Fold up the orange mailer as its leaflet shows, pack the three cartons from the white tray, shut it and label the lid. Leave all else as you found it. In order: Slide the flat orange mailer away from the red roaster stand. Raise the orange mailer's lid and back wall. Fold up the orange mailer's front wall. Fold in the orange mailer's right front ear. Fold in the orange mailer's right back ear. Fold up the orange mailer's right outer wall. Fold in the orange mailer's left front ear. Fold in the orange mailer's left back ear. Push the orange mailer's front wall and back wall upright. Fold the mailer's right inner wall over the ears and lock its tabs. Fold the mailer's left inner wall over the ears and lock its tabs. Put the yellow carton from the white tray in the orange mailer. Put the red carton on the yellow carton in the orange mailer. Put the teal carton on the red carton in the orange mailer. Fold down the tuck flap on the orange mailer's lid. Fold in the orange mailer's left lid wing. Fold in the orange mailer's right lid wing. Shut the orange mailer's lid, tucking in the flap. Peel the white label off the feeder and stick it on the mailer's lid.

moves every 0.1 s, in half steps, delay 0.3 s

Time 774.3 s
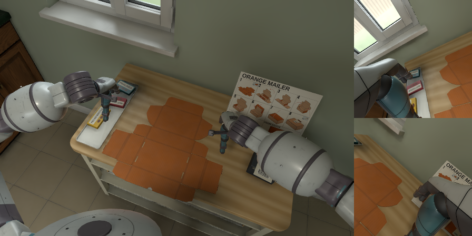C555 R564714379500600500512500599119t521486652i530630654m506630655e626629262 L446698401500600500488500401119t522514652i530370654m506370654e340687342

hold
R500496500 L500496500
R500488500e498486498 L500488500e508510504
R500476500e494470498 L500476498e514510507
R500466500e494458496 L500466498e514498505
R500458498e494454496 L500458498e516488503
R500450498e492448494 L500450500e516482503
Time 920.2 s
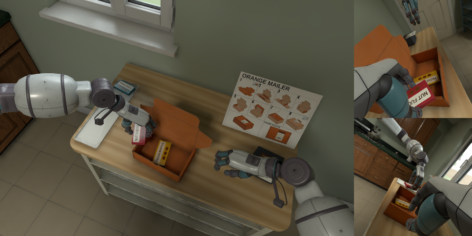C555 R558703336468593518419463546020t521538653i530578655m506578655e620660208 L477719380500600500400500506050t522477653i530407654m506407654e347643347

L573526478500514500500
L565552481
L552568484e551532512
L530570489e534528505
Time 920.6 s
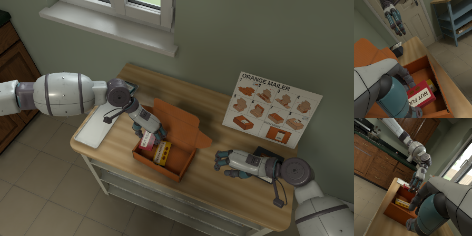C555 R558703336468593518419463546020t521538653i530578655m506578655e620660208 L488720374500600500404500529050t522477653i530407654m506407654e359645353

L513560493e520528502
L503546497e508524499
L499530498e504516499
L500514500
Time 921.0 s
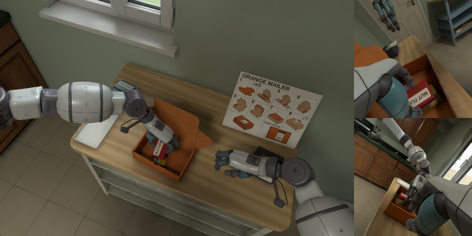C555 R558703336468593518419463546020t521538653i530578655m506578655e620660208 L500733371499600499405499532050t522477653i530407654m506407654e371652356

hold
hold
hold
L500500500
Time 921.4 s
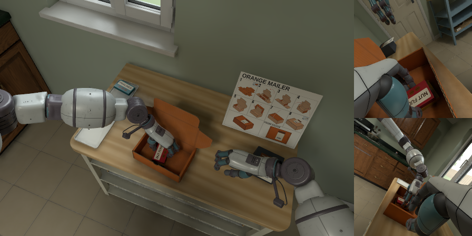C555 R558703336468593518419463546020t521538653i530578655m506578655e620660208 L501740370500600500405500532050t522477653i530407654m506407654e372655355

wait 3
Lt503473494i499518496m500510497
Lt501489498i500508499m500504499
Lt500501500i501500500m500500501
Li500499500m500499500
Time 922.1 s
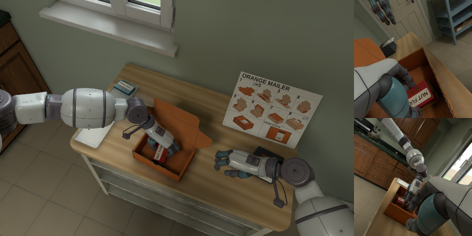C555 R558703336468593518419463546020t521538653i530578655m506578655e620660208 L501740370500600500405500532050t521477653i530407654m506407654e372655355

Li500499500m500499500
Lt500499500i500499500m500499500
Lt500501500i500498500m500498500
Lt500506500i500494500m500494500
Lt500510500i500490500m500490500
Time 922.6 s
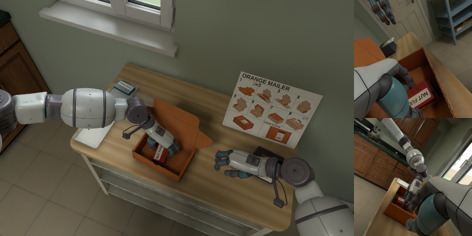C555 R558703336468593518419463546020t521538653i530578655m506578655e620660208 L501740370500600500405500532055t522480653i530405655m506405655e372655355

Lt500511500i500489500m500489500
Lm500492500
hold
Lt500501500
hold
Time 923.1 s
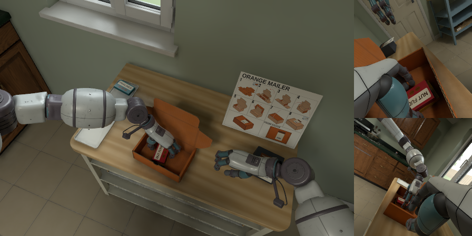C555 R558703336468593518419463546020t521538653i530578655m506578655e620660208 L501740370500600500405500532075t521490653i530394655m506395655e372655355

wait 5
L500492500
L500480500
L497448499
L492418496e482458502
L467416503e462454494
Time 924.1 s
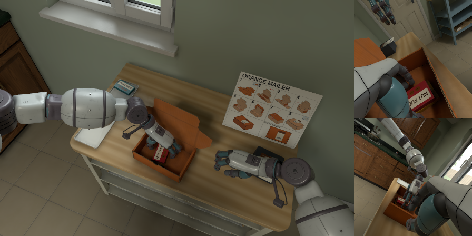C555 R558703336468593518419463546020t521538653i530578655m506578655e620660208 L501740370500600500405500532079t521492653i530393655m506392655e372655356

L435434514e439466483
L416462532498488501500e426478475
L413488543498474501500e422486470
L415498549500466500500e425486467
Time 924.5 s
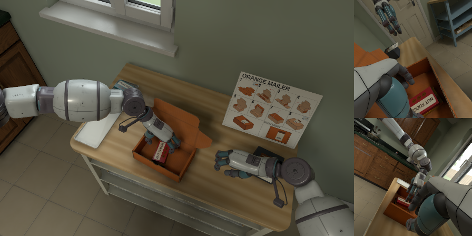C555 R558703336468593518419463546020t521538653i530578655m506578655e620660208 L498725370500600500405500532079t521492653i530392655m506392655e367648355

L419498548500464500500e429486466
L419498548500464500500e432486464
L417500546500464500500e436490463
L417498548500464500500e441486464
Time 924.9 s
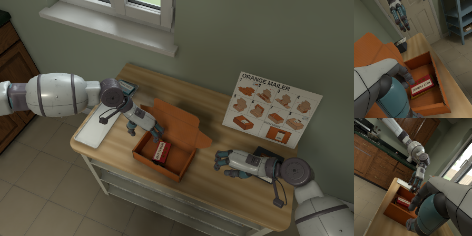C555 R558703336468593518419463546020t521538653i530578655m506578655e620660208 L479720379500600500401500516079t521492653i530392655m506392655e350643349

L417500546500464500500e448488465
L419500548500466500500e449490465
L422498551501466502500
L447504567501466502500
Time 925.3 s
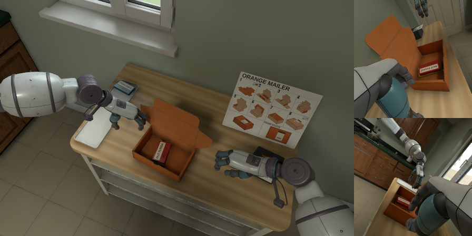C555 R558703336468593519419463546020t521538653i530578655m506578655e620660208 L462720389500600500401500488079t521492653i530392655m506392655e336641341

L481510590503468501500
L499514600501470502500e540500530
L502514603500470500500e545498533
L501512604502470499500e547502532
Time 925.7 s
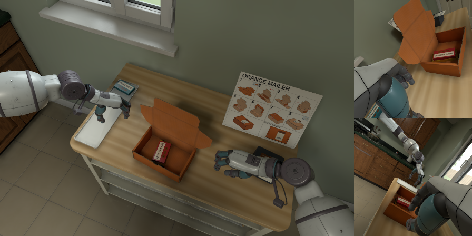C555 R558702336468593519419463546020t521538653i530578655m506578655e620660208 L446719401500600499407500462079t521492653i530392655m506392655e328639335

L499514600503470501500e549506531
L499512600503470501500e554506534
L502514601503470501500e558508533
L502514603504470501500e563508533
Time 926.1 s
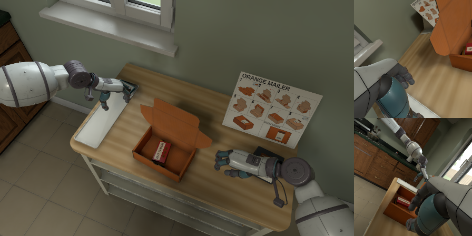C555 R558703336468593518419463546020t521538653i530578655m506578655e620660208 L446722424500600498418499442079t521492653i530392655m506392655e337640342

L502512603504470501500e569508533
L500514602503470503500e575512531
L501512599503472503500e581514531
L502508567503480501500e558510520
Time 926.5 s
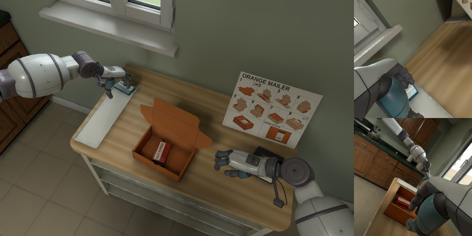C555 R558703336468593518419463546020t521538653i530578655m506578655e620660208 L445725446501600498434499425079t521492653i530392655m506392655e350642349

L503502527
hold
hold
L506544498503502501500
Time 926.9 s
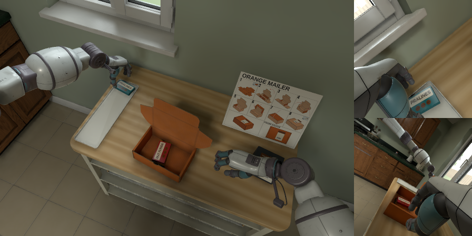C555 R558703336468593518419463546020t521538653i530578655m506578655e620660208 L445728465500600498450498414079t521492653i530392655m506392655e365645355

L511582500502504499500
L510580499500504500500
L503540501e511514500
L497514491
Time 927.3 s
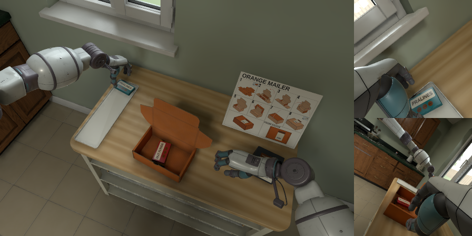C555 R558703336468593518419463546020t521538653i530578655m506578655e620660208 L445728466500600500450500413079t521492653i530392655m506392655e366646355

L491504482
L488502479
L487502481
L490504484
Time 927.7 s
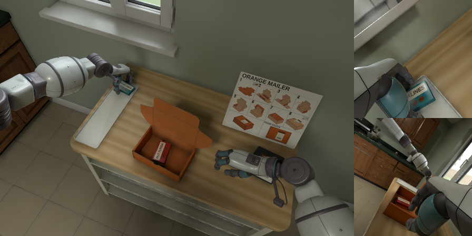C555 R558703336468593518419463546020t521538653i530578655m506578655e620660208 L446742465500600500448500414079t521492653i530392655m506392655e369651355

L493506487
L495508493
L499510496
hold
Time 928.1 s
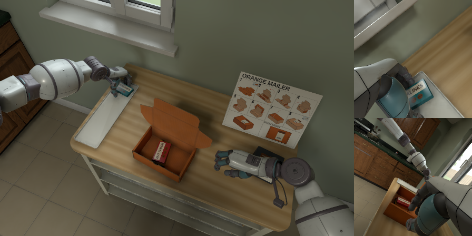C555 R558703336468593518419463546020t521538653i530578655m506578655e620660208 L444742461500600500448500414079t521492653i530392655m506392655e364651354

L500502500
hold
hold
Lt500495500i500504500m500504500
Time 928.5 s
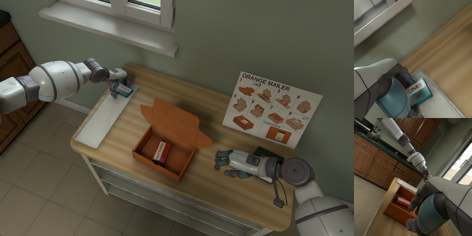C555 R558703336468593518419463546020t521538653i530578655m506578655e620660208 L444744460500600500448500414079t521492653i530392655m506392655e363651353

Lt500491500i500507500m500507500
Lt500489500i500510500m500510500
Lt500488500i500511500m500511500
Lt500490500i500512500m500511500
Lt500499500i500502500m500501500
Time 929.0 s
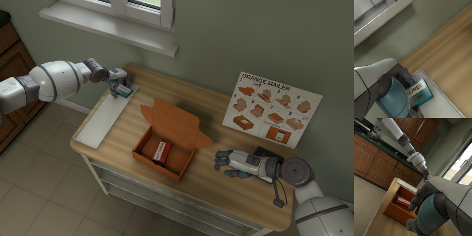C555 R558703336468593518419463546020t521538653i530578655m506578655e620660208 L443744460500600500448500414069t521486653i530397655m506397655e363651353

Lt501489499i499507499m500502499
Lt502476495i499513497m500506497
Lt502469493i499518496m500509497
Lt502471494
Lt502469493i500522496m500512498
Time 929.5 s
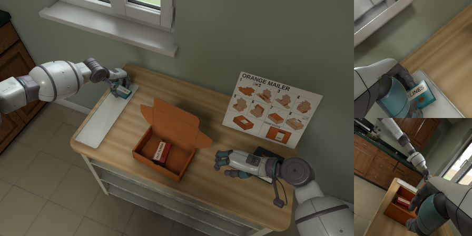C555 R558703336468593518419463546020t521538653i530578655m506578655e620660208 L443744460500600500448500414055t522480653i530405655m506404655e363651353

hold
hold
hold
hold
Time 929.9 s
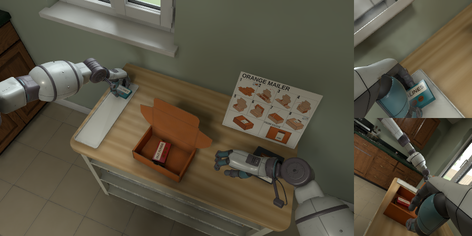C555 R558703336468593518419463546020t521538653i530578655m506578655e620660208 L443744460500600500448500414052t521477653i529405654m506405654e363651353

L502470499
L506444492e483466500
L508442463500508500500t502470493i500520496e463460490
L504460428500514500500e445470481
L502468410500518500500e433476473
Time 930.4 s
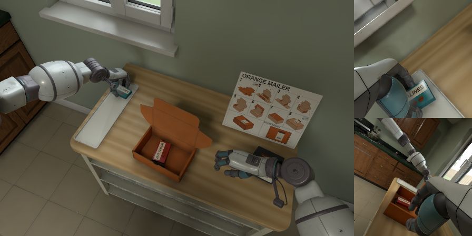C555 R558703336468593518419463546020t521538653i530578655m506578655e620660208 L444742460500600500449500414052t521478653i530406654m506406655e362650353

L502472404497520499500e431480467
L503478399497520499500e438484469
L505474401498520501500e442482467
L505474401498520501500e446484468
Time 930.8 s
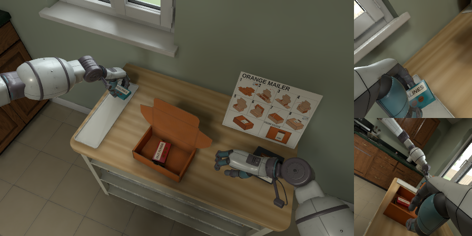C555 R558703336468593519419463546020t521538653i530578655m506578655e620660208 L445731447500600501441501419052t521478653i530406654m506406655e351643349

L505476399496522499500t502471493i500519496m500510497e451488469
L505476399496522499500e453488468
L503476401497520499500e455488467
L507478406497522499500e465490474
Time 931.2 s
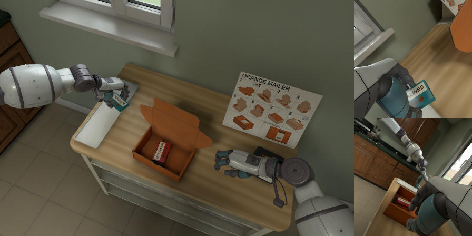C555 R558703336468593518419463546020t521538653i530578655m506578655e620660208 L445726425499600502430501429052t521478653i530406654m506406655e338639342

L517480416498524501500
L533488437496528501500
L549496457496534499500
L556500467497538499500
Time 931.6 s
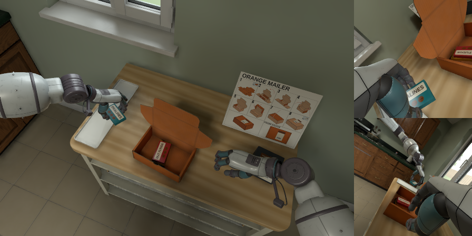C555 R558703336468593518419463546020t521538653i530578655m506578655e620660208 L446721404500600501419501441052t521478653i530406654m506406654e328637335

L557502469498536501500
L557500469498536501500e540504528
L556498467500536500500e542502528
L554498468500536500500e542506528
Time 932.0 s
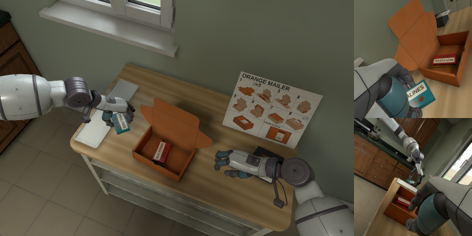C555 R558703336468593518419463546020t521538653i530578655m506578655e620660208 L455719393500600501407500462052t521478653i530406654m506406654e331637337

L554500468497536499500e543510527
L554502468497534499500
L557498469500534500500
L556502466500536500500
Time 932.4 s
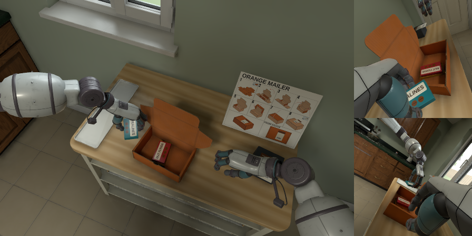C555 R558703336468593518419463546020t521538653i530578655m506578655e620660208 L467719386500600501401500489052t521478653i530406654m506406654e340638343

L556500467500534500500e556512527
L561506470498528501500e562510527
L567516474498522501500e569514527
L570536477500512500500e567522523
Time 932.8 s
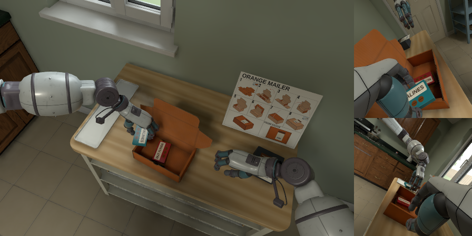C555 R558703336468593518419463546020t521538653i530578655m506578655e620660208 L480719378500600500401500516052t521478653i530406654m506406654e350641349

L567554480e562528519
L546558486e546530511
L523554492e525528504
L507542495e508522499
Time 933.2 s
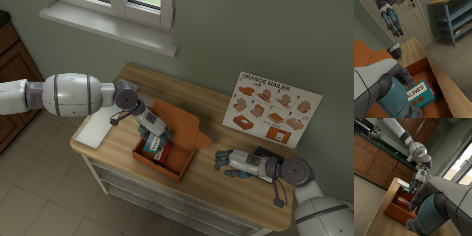C555 R558703336468593518419463546020t521538653i530578655m506578655e620660208 L494723372500600500405500532052t521478653i530406654m506406654e365645355

L497530499e504516499
L498514501e499506498
hold
hold
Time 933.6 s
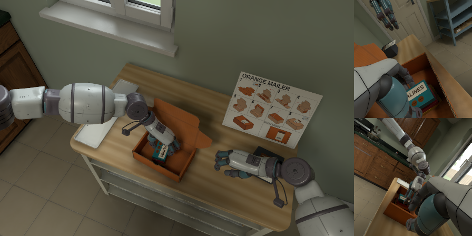C555 R558703336468593518419463546020t521538653i530578655m506578655e620660208 L501735370499600500405500532052t521478653i530406654m506406654e372651356

hold
Rt500502500i500498500m500498500 Lt502477496i499515498m500508499
Rt500505500i500495500m500495500 Lt501492499i500505499m500503499
Rt500505500i500494500 Lt500501500i500499500m500499500
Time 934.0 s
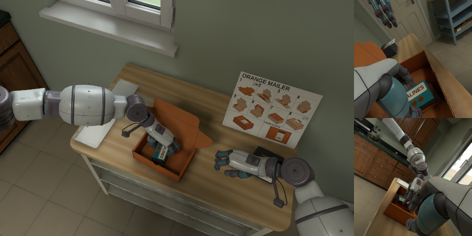C555 R558703336468593518419463546020t521538653i530578655m506578655e620660208 L500736370500600500405500532052t521478653i530406654m506406654e372651356

Rt500505500i500495500m500495500
Rt500503499i500497499m500499499 Li500499500m500499500
Rt501509498i500494498m500497499 Lt500501500i500499500m500499500
Rt500500499i500499500m499500500 Lt500502500i500497500m500497500
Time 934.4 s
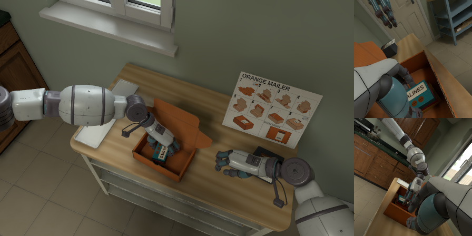C555 R558703336468593518419463546011t521542653i530573655m506573655e620660208 L500736370500600500405500532055t521480653i530404654m506405654e372651356

Rt500504499i500497499m500498500 Lt500507500i500493500m500493500
Rt500506498i500496499m500497499 Lt501509500i500492500m500492500
Rt501508498i500494498 Lt501506500i500495500m500495500
Rt501505499i500497499
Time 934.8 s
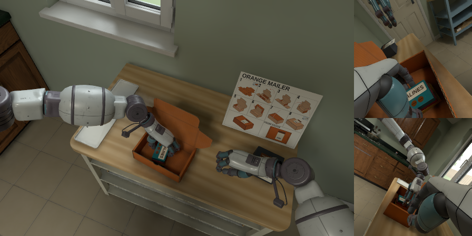C555 R558703336468593518419463546003t522547652i530569654m506571654e620660208 L500737370500600500405500532059t521482653i530402654m506402654e372651356

Rt500494502i500505501m500503501
hold
hold
Ri500501501
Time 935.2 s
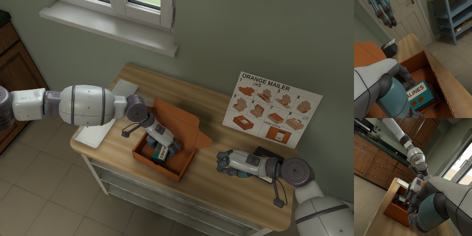C555 R558703336468593518419463546000t522551651i530567653m506568653e620660208 L500737370500600500405500532072t521488653i530396654m506396654e372651356

hold
L500498500
L500490500
L500478500
L494454502
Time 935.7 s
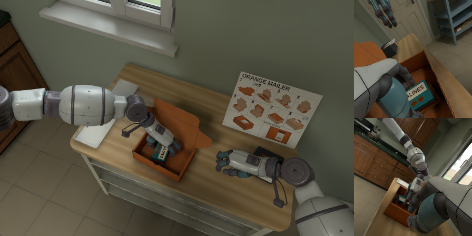C555 R558703336468593518419463546006t522545653i530571655m506572654e620660208 L500737370500600500405500532072t521488653i530396654m506396654e372651356

R494502500500502500500 L484434503e478466499
R463518503497514497500 L462432511e461464492
R427538504493528492500 L436446518497502499500e443476484
R409542507492532490500 L419458529495504491500e424500472
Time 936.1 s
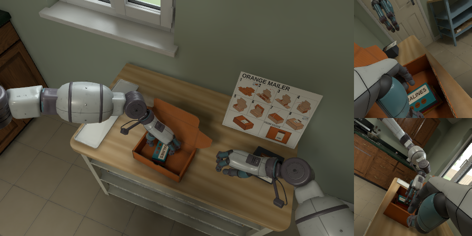C555 R558703336468593518419463546006t522545653i530571655m506572654e620660208 L499729371500600500405500532072t521488653i530396654m506396654e370649356

R408540509494530489500 L409468532491506482500e412518461
R411536519495528491500 L404470536490506478500e413522457
R415532530498524494500 L404468536490506478500e418522455
R419528546499518498500 L406468533490508478500e430522457
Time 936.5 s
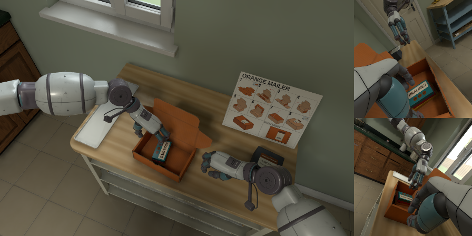C555 R543711337477595518428470562006t522545653i530571655m506572654e620660209 L486718375505600499406505534072t521488653i530396654m506396654e358644352

R423524557502512499500 L406468535488508477500e439518460
R423522563502510499500 L411464538488506477500e451514464
R421522564502510499500 L419456541487506475500e465512472
R419524558502508499500 L433442545486504473500e479508482
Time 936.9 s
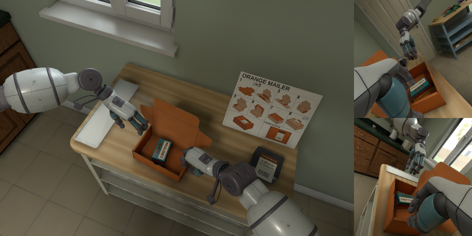C555 R526718345483597519438474574006t522545653i530571655m506572654e618666221 L466710382522597491411524538072t521488653i530396654m506396654e340649343

R420534549 L446436546486502473500e491508493
R429534540502502499500 L459428546486502473500e502514499
R444540528 L467434545483502476500e514536504
R464540517 L499460539476498487500e536546517
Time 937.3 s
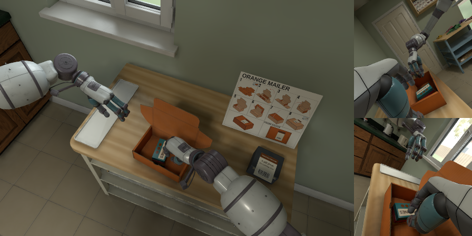C555 R509723358484597520442475577006t522545653i530571655m506572654e609677240 L450698390540590481419545538072t522488653i530396654m506396654e331651336

R484538508 L533490529468496499500e557544529
R495530504 L553504524463496504500e567540534
R501522502 L555506525464494506500e568538531
R502524499t499498501 L554508526465494508500e569540527
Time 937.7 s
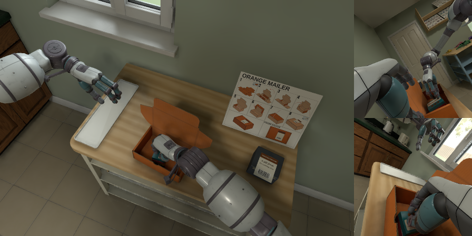C555 R498732364485597520442475578006t522545653i530571655m506572654e601686250 L446686399552580469426560530072t522488653i530396654m506396654e334657337

L550506527465494508500e568538525
Rt499493502 L550508527464494506500e567536521
Rt499491503 L550508527466494506500e566534519
Rt499490503 L552506526466494506500e567532517
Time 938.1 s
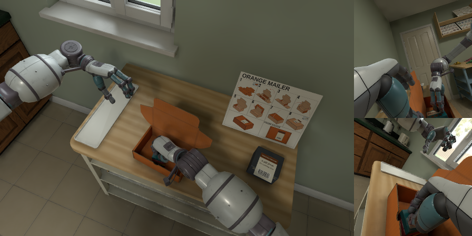C555 R498733364485597521442474577001t522550651i530571655m506572654e600688250 L458686403549571450422562510072t522488653i530396654m506396654e349665344

Rt499489503 L548506523468496505500e566530513
Rt499488504 L533506516480496503500e543520508
Rt499487504 L513504508492498503500
R501520502t499485504
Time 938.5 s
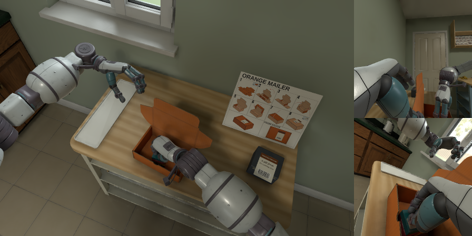C555 R498733364485597521442474577000t522550652i530571655m506572654e600688250 L468687407549558435419558491072t522488653i530396654m506396654e364673348

Rt498485503
Rt498484503
Rt499483503
R503522501 L501502504
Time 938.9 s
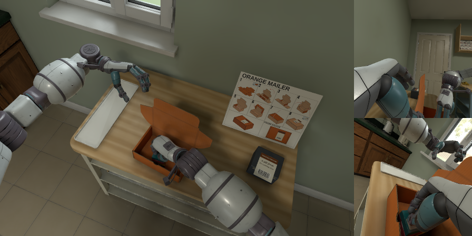C555 R498733364485597521442474577002t522549652i530571655m506572654e600688251 L471687408548555432418556487072t522488653i530396654m506396654e370675349

Rt499482504 L502504506
hold
Rt499482504 L502502506
Rt499481504
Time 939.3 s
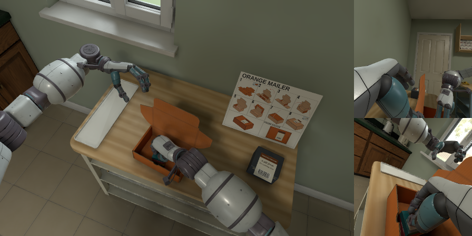C555 R497733364484597521442474577003t522548652i530571655m506572654e600688251 L471687409548555432418556487072t522488653i530396654m506396654e370675349

hold
Rt498480503 L508502499t500499500i500501500m500501500
L537502485502500499500e511526494
Rt498479503 L567502468504500499500
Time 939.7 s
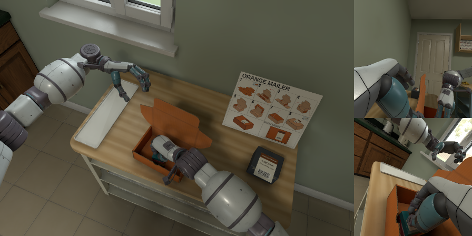C555 R497733364484596521442474577004t522547653i530571655m506572654e600688251 L471687409548555432418556487072t522488653i530396654m506396654e370675349

L582502463503500497500t500499500
L584498462505500496500
Rt499479504 L582502461506500498500e520514497
L576502463508500497500e516510498
